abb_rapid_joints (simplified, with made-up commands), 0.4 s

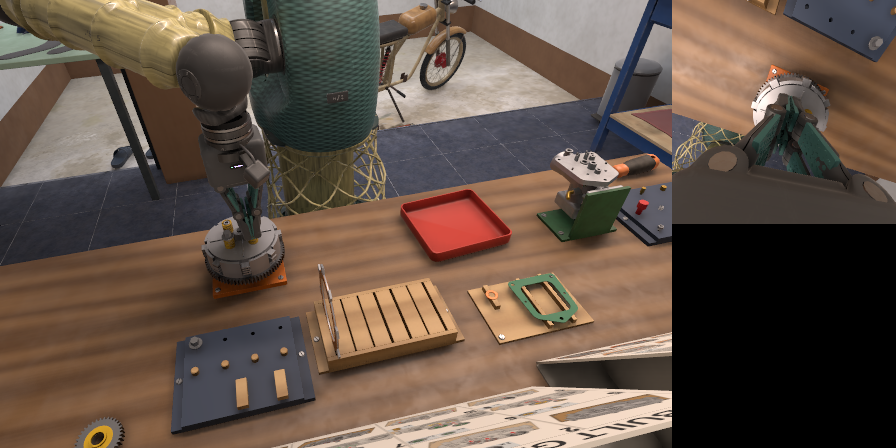R joints 133 48 52 99 -63 -83 -142, 745 -307 113, 0 0 -100, 3 -100 0, 0. Torso joints 455. Base. Camera 1266 -307 529, -73 19 -65, 29 96 -4
MoveAbsJ [132.7,47.9,52.1,98.7,-63.5,-83.1,-141.8], v10, fine, tool0;
g_MoveTo 0.4;
Set_torso [454.9];
Set_base [0.0,0.0,0.0];

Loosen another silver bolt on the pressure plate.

MoveAbsJ [132.8,47.9,52.0,98.6,-63.4,-83.1,-142.0], v10, fine, tool0;
g_MoveTo 15.0;
Set_base [0.1,0.0,0.0];
